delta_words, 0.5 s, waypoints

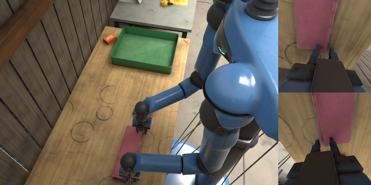R 11 1190 611, 0 100 0, -98 0 21, 34. L -44 1189 353, 0 100 0, 98 0 -21, 34. Base. Camera 1222, 0 81 59, 100 0 0

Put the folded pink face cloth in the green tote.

R right 25 up 18 near 6 cw 3 open 19 L right 24 up 18 near 6 ccw 3 open 18 B500500500
